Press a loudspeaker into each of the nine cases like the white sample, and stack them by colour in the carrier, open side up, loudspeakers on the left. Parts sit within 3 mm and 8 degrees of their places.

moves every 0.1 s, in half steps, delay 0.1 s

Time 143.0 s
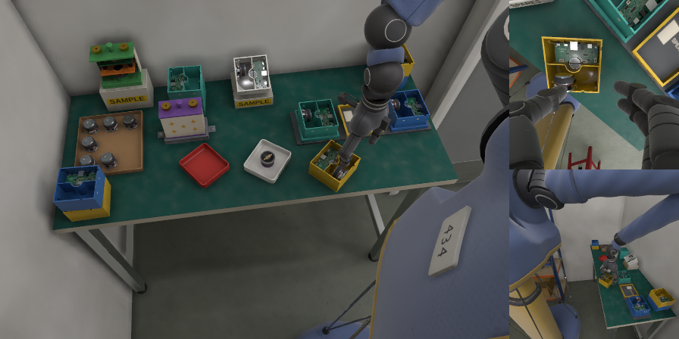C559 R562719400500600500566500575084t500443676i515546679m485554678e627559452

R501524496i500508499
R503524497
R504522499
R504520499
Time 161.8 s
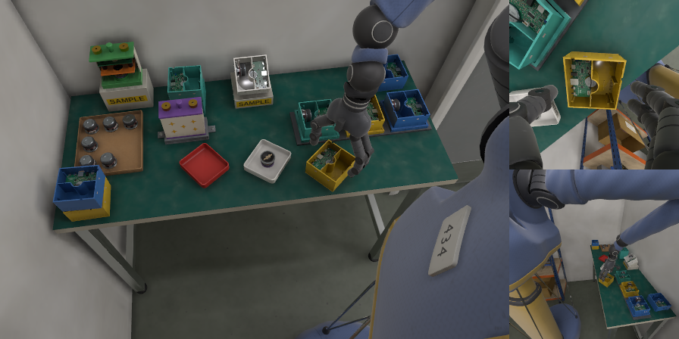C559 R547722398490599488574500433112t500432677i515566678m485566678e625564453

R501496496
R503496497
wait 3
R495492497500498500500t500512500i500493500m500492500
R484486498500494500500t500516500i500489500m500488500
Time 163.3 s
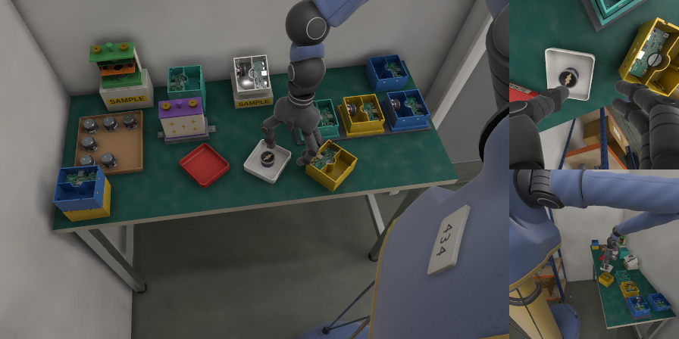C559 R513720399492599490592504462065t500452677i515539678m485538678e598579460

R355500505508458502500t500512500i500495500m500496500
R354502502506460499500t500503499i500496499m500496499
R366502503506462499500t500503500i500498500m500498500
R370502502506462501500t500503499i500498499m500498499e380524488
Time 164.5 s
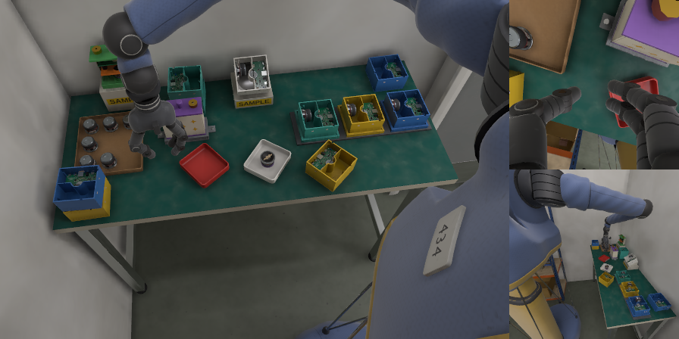C559 R428723402498600496590503543040t500468677i515530678m485530678e519594449

R372502503504464499500
R378504504504466501500
R397506502504470501500e408498437
R421508502504476501500e427500446
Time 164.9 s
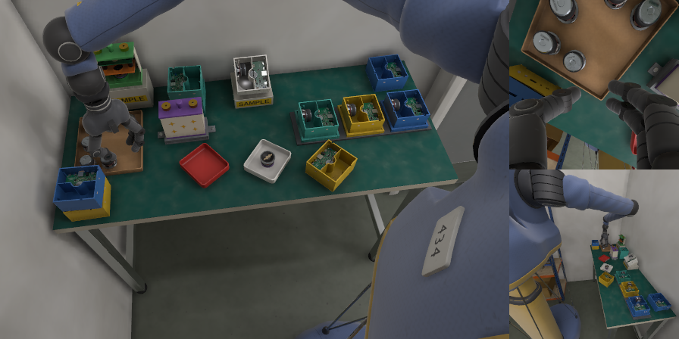C559 R401724402500600498575501566040t500468677i515530678m485530678e496595436

R452508501504486501500
R479506501504494501500
R496502499
R500500498
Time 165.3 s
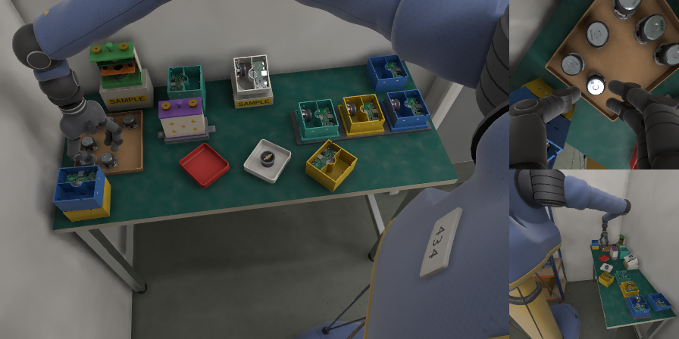C559 R389726403501600500567500574040t500468677i515530678m485530678e485595428

hold
hold
R503504497
R503514497
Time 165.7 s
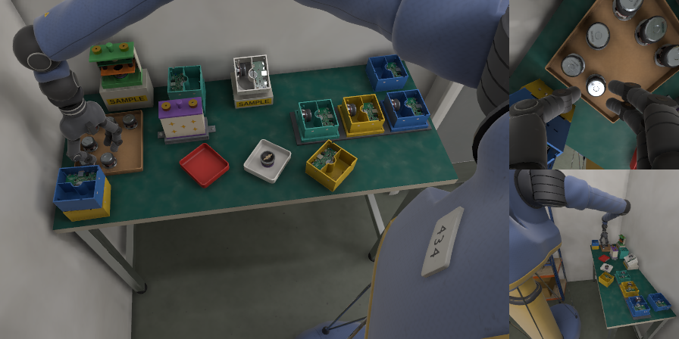C559 R388727403501600500567500574040t500468677i515530678m485530678e485595427

R502528499
R502534499
R505530497
R502518499500500502500
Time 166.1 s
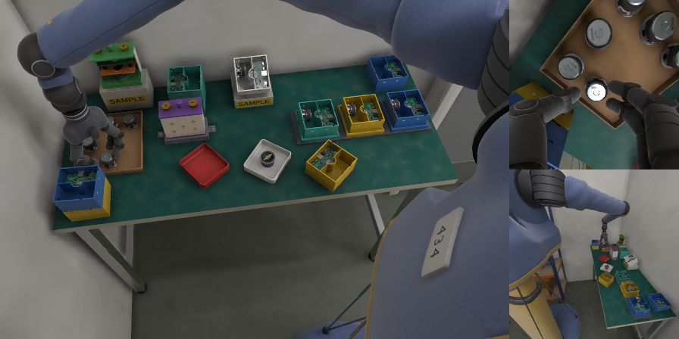C559 R389732403501600500567499574040t500468677i515530678m485530678e484598426

hold
R502498499
hold
hold
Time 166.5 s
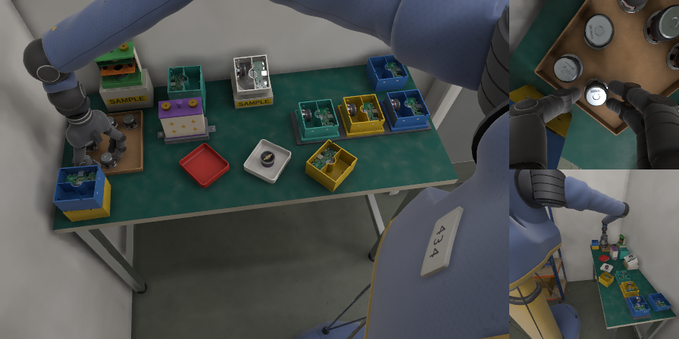C559 R389735403500600500567500574040t500468677i515530678m485530678e484600426

Rt500504500i500496500m500496500
Rt500505500i500495500m500490500
Rt500505500i500495500m500495500
Rt500505500i500495500m500495500
Rt500500499i500495500m500501500
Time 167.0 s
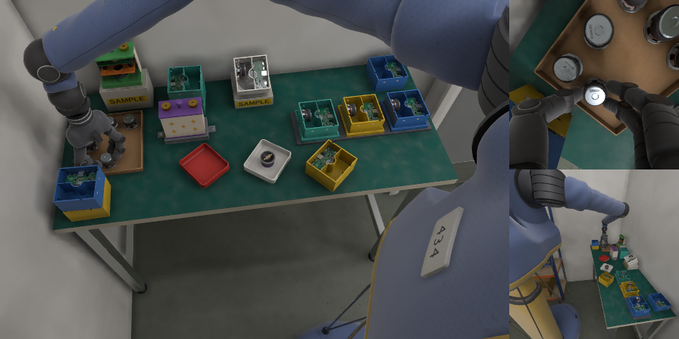C559 R389735403500600500567500574032t500472677i515526678m485525678e484600426

Rt500503499i500498499m500497499
Rt500507498i500496498m500494498
Rt500509498
R500494498i500496499
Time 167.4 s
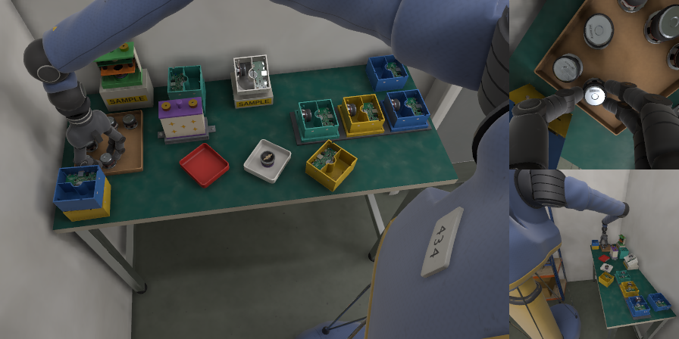C559 R389735403500600500567500574029t500473677i515525678m485525678e484600426

R503486497t500507498i500495499m500494499
R503476497500504500500m500493498
R510464494500516500500
R517458488500532500500
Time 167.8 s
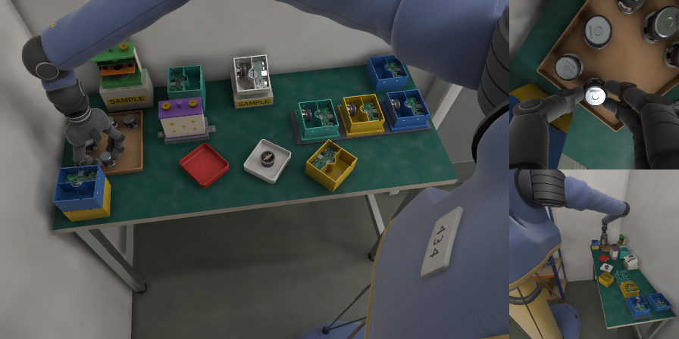C559 R389732403500600500569500573029t500473677i515525678m485525678e485599426

R529460480500554500500t500507498
R538466476500572500500t500508497i500494498m500492498
R543474473500582500500t500509497i500493498
R544482471500588500500t500510497
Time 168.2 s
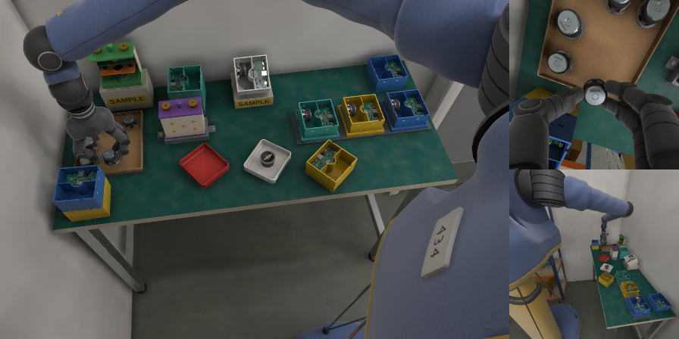C559 R395725399500600500592500538029t500474676i515524678m485524678e491598431

R546490472498590500500m500491497
R546492472498592500500t500509497e528520513
R546496472498592500500
R544500471500590500500
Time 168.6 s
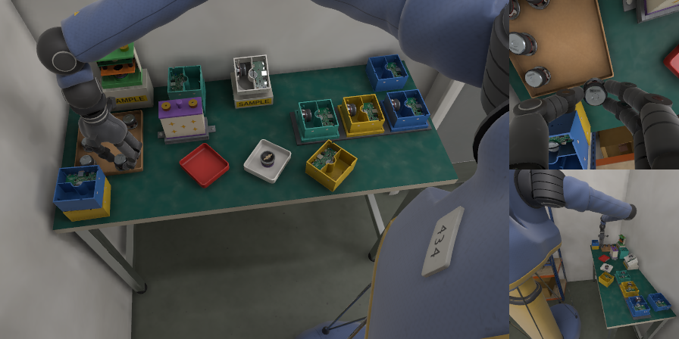C559 R405723394500600500596500473028t500474676i515524678m485524678e498602436

R548506472500590500500
R546506472500592500500
R546512470498592500500
R546516472498590500500e525526506
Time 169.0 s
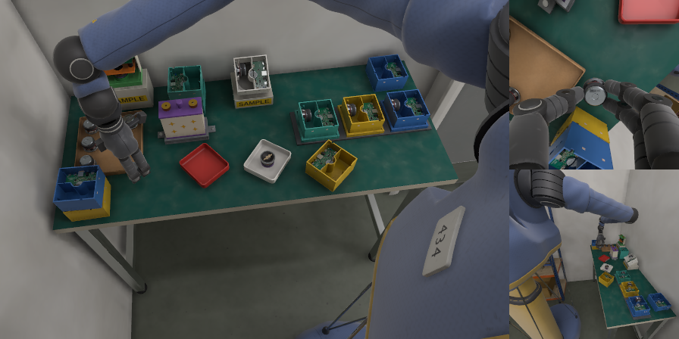C559 R414725388500600501559501419028t500474676i515524678m485524678e505608438

R543520473498588500500e517504508
R541526475500584500500e501482506
R534530477500570500500e499486504
R526530484500550500500e506506501
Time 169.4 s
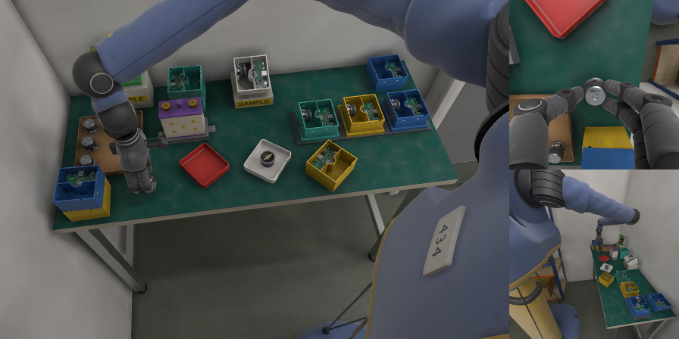C559 R423730383500600501501501400028t500474676i515524678m485524678e508609440

R519526490498530500500
R508518494
R503508497
R500502498500500500500
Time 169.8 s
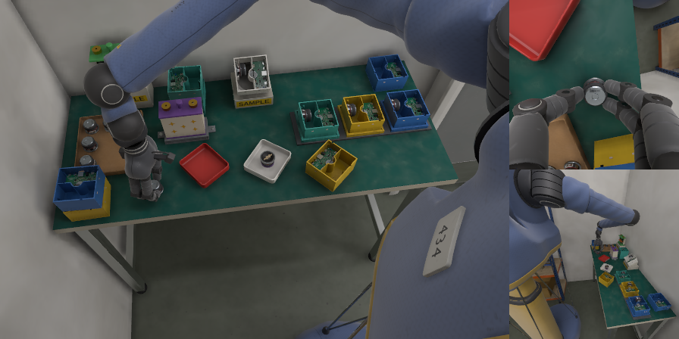C559 R426736382500600500482500402028t500474676i515524678m485524678e509611440

hold
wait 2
R502498499
R503500497
R503502497
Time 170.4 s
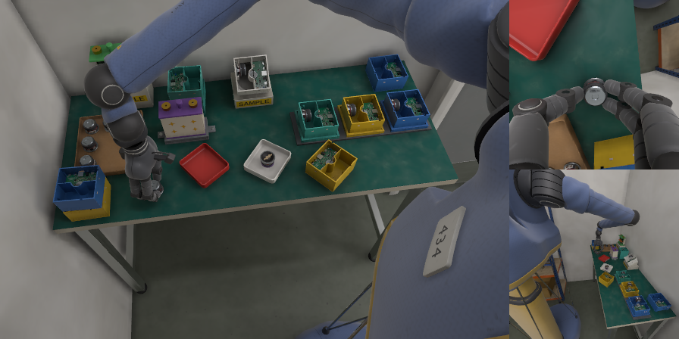C559 R426736382500600500482500402028t500474676i515524678m485524678e509611439

R500496498
hold
hold
hold
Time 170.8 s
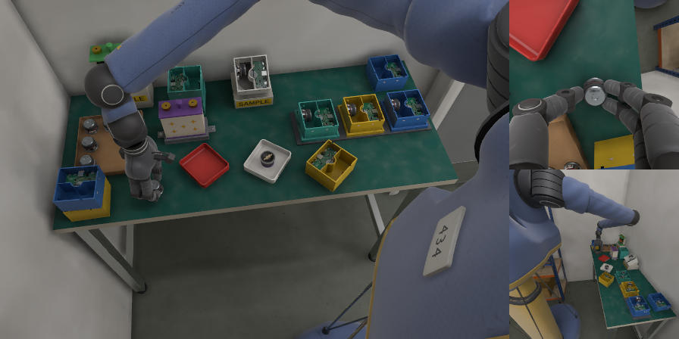C559 R426736382500600500482500402028t500473676i515524678m485524678e509611439

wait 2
R503496497t500507498i500495499m500494499
Rt500502500i500498500m500498500
R501494496t500499500i500501500m500501500
R500492498t500498500i500502500m500502500
R500488498t500497500i500503500m500503500
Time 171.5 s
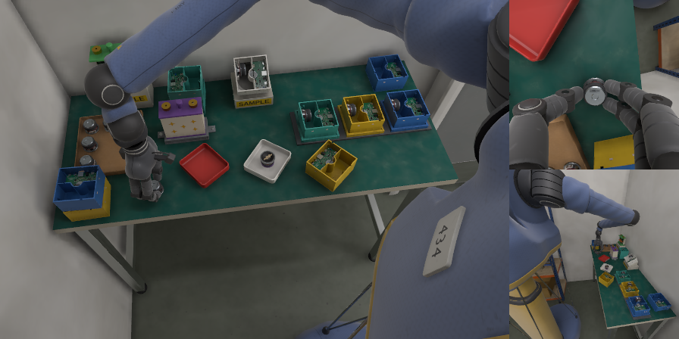C559 R426736382500600500482500402030t500472677i515525678m485525678e509611439

R503480497501502502500t500496500i500504500m500504500
R503470495504504509500t500493500i500508500m500507500
R502468492508508520500t500495500
R503474488511512531500
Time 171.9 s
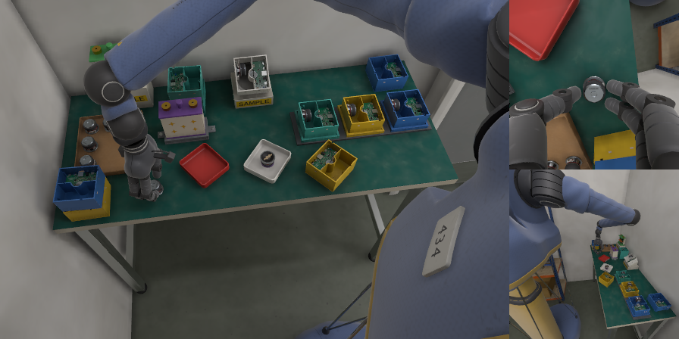C559 R426733382497600501481500402040t500467677i515529678m485530678e510610441

R504484484515516542500
R504492482515518551500m500501500
R502496482514518555500
R504498484509514547500e572524517
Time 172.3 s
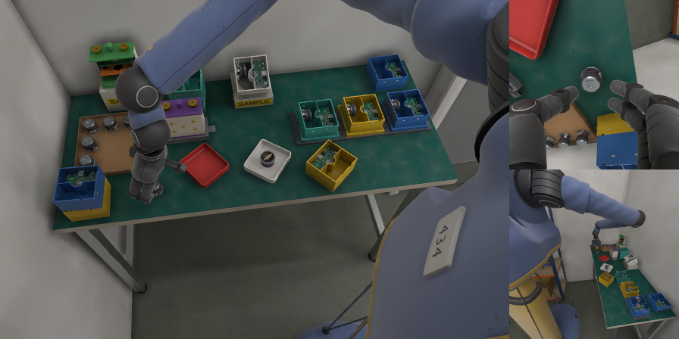C559 R425729379471595512470502405047t500465677i515534678m485533678e522611446

R505500489508510537500
R500500490505508532500e563526511
R502502490505508530500e568536508
R504500493504506528500e556524507
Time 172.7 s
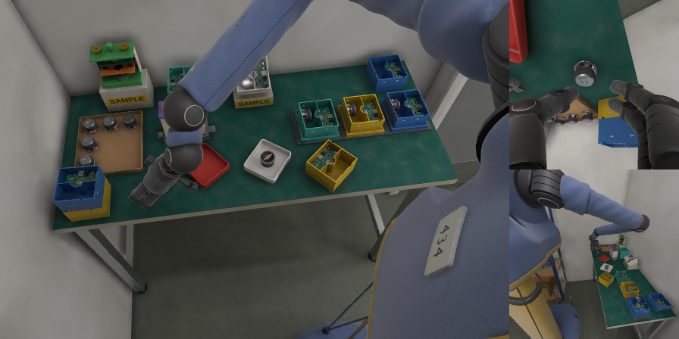C559 R424729377447582520462498408047t500464677i515534678m485534678e533617448

R504498493504504526500
R501500494503504523500
R499500494503504521500
R499500494503504521500
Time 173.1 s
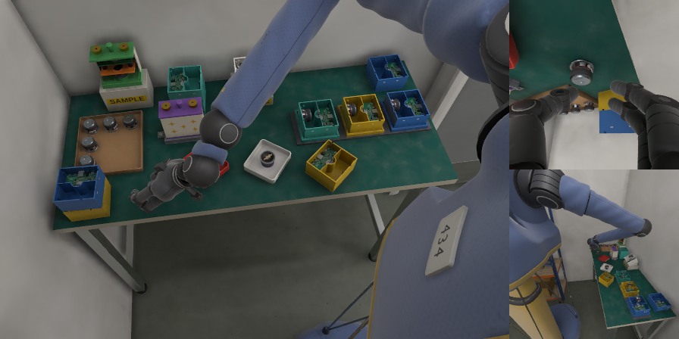C559 R425729376435572525458493410047t500464677i515534678m485534678e540621448

R499500494503504523500
R501500496505504524500e478532480
R501500496504504526500e484548474
R501502494504504526500e491562467
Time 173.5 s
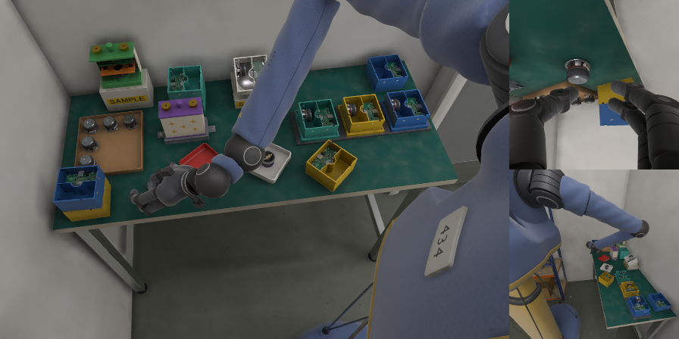C559 R424729375426562528456488411047t500464677i515534678m485534678e537624446

R499500494504504526500e498568465
R500502492505504524500
R499500494504504519500e505556470
R499500496503504513500
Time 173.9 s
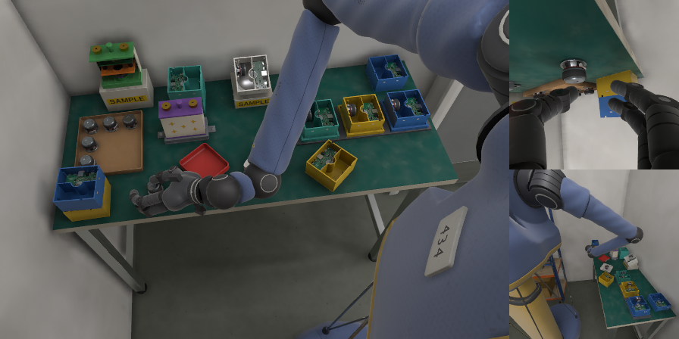C559 R424729374418549530456482412047t500464677i515534678m485534678e536636440

R501500496503502507500
hold
hold
Rt500492500i500494500m500493500
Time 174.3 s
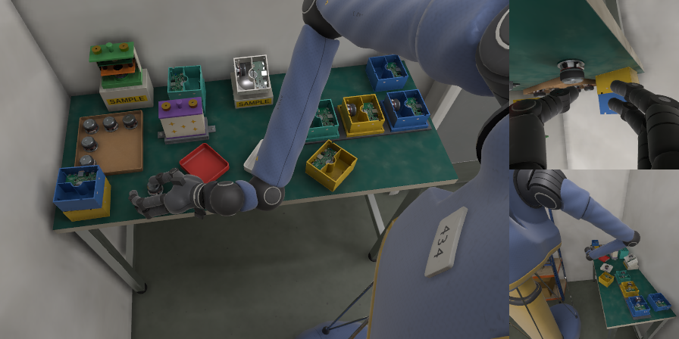C559 R424730374416544532456480412047t500464677i515534678m485534678e536641437

R502496499t500487501i500490498
Rt500487501i500490498
Rt500487500i500490497
Rt500487500i500490497
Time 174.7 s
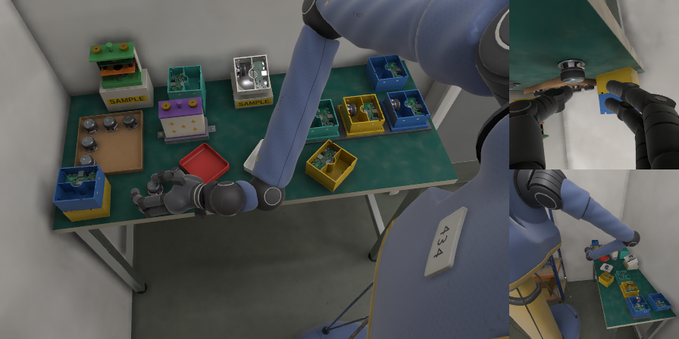C559 R424730374416544532456481412051t500453678i515526677m485528678e536641437

Rt500487499i500490497
Rt500490499i500491497
Ri500491497
Ri500492497
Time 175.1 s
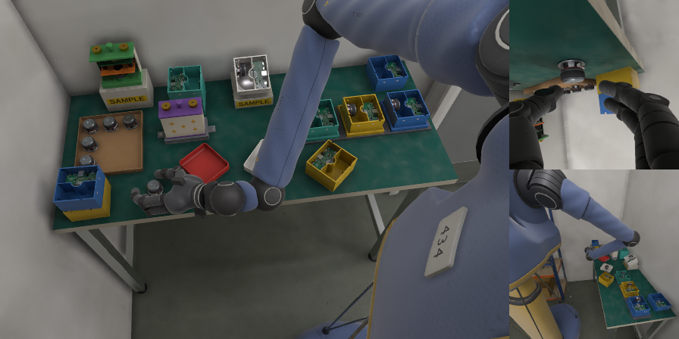C559 R424730374416544532456481412060t500438677i515514673m485527678e536641437

Ri500493498
Ri500493498
Ri500493498
Ri500493498
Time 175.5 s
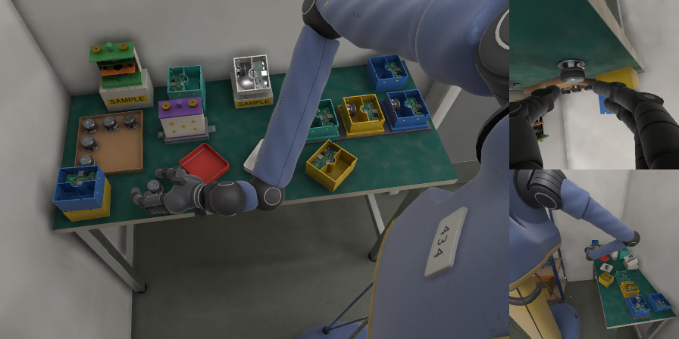C559 R424730374416544532456481412058t500436677i515505670m485527678e536641437

R500490498500502500500i500493498
R499482498500506500500i500495498
R497482495500514500500
R495488495500518500500e491542469
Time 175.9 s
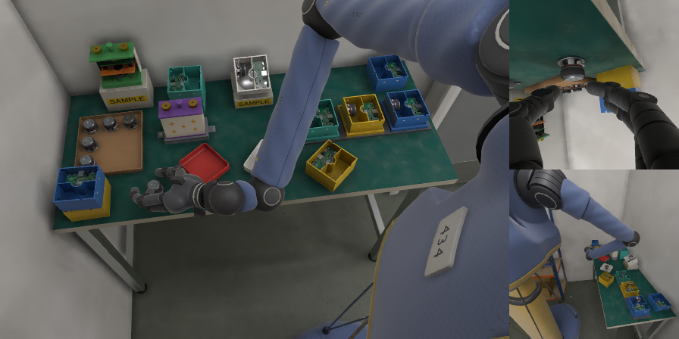C559 R424728374417544534455480413054t500436677i515497668m485527678e536642437

R493496494502520500500e502562457
R497502497502520500500e508570450
R499508496501518502500e507562454
R500512498501512502500e508544467
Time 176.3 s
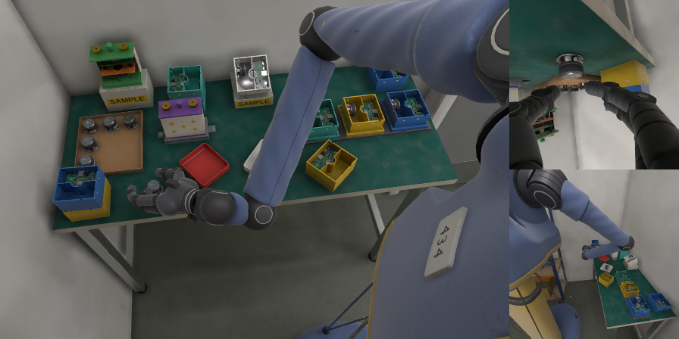C559 R422727374422544544444481420053t500436677i515496667m485527678e536653429

Re507524481
hold
R501498496500502500500
hold
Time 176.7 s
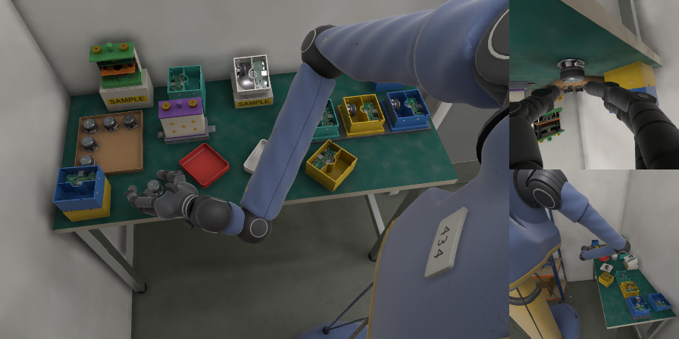C559 R422729375424543549440480423053t500436677i515496667m485527678e537659424

hold
R500502498e512502503
R500510498e521510499
R502520499e530518495
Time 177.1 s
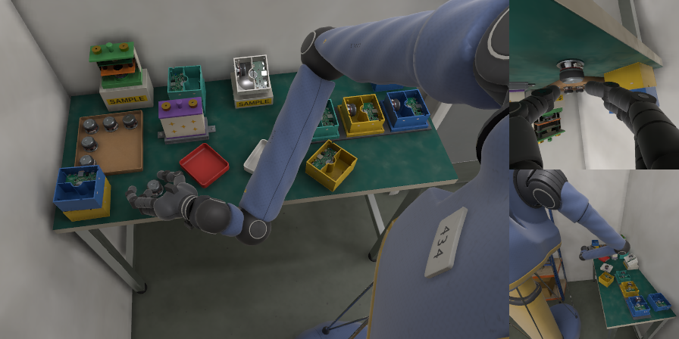C559 R422730375424544549439480423053t500436677i515496667m485527678e537660423

R502524499e535522490
R502520499e535520492
R502514499e526514496
Re514506501
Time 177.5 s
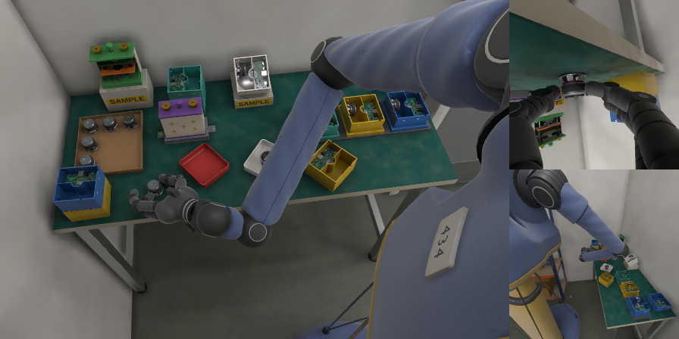C559 R422735375425544549439481423053t500436677i515496667m485527678e543665421

hold
hold
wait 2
Rt500512500
hold
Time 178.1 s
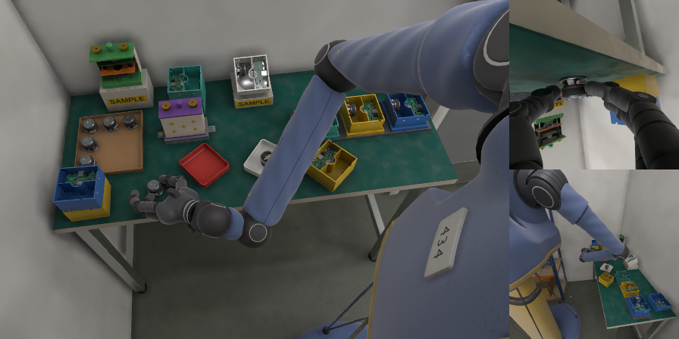C559 R422736375425544549439480423053t500436677i515496667m485527678e545666420

hold
Rt500508500
Rt500510500i500498499
Rt500512499i500496497
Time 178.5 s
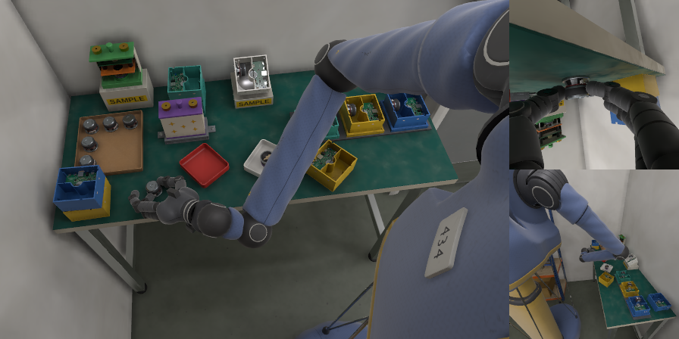C559 R422736375425544549439480423045t500446677i515498668m485527678e545666420

Rt500512499i500493496
Ri500491495
Rt500508499i500491495
hold
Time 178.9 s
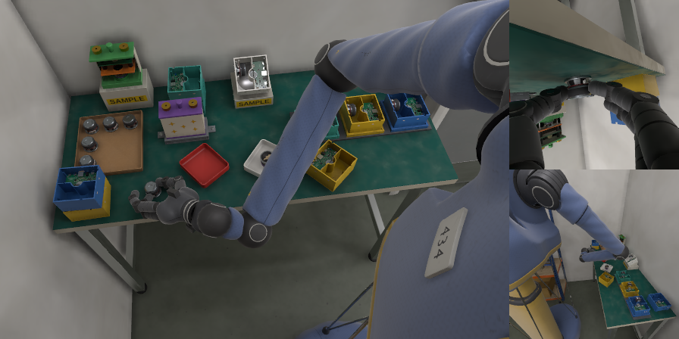C559 R422736375425544549439480423042t500450677i515501670m485527678e545666420

hold
R503490497e512498503
R505480497e523500506
R519470498495498495500e540492515
R536464502490498491500
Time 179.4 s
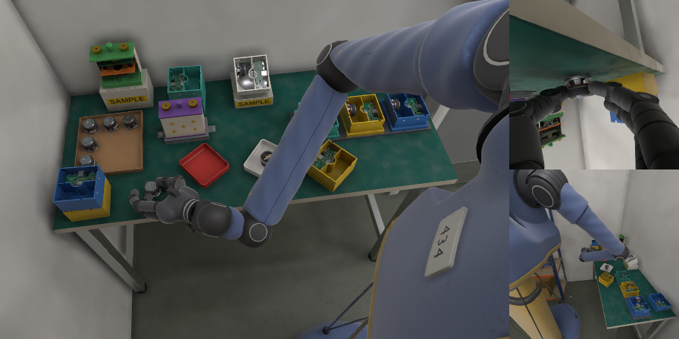C559 R423734375425544549439480423042t500450676i515501670m485527678e546666420

R560462506483496486500
R576466510477496482500
R574474509479496483500
R561482504483496486500
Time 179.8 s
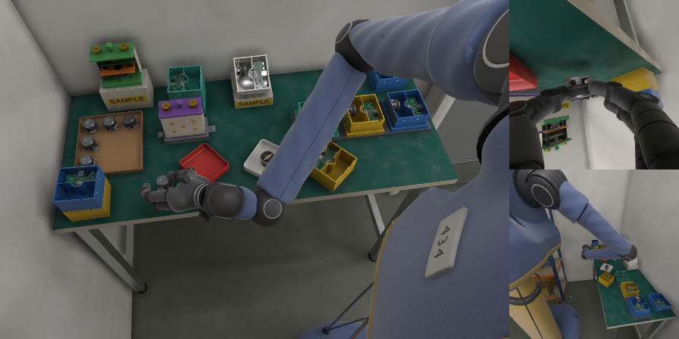C559 R434728377429556542438478424041t500450676i515501670m485527678e558657431

R553486502484498488500
R551486502484498488500e568420553
R551486502484496488500e567418549
R551488502484496488500e564422544
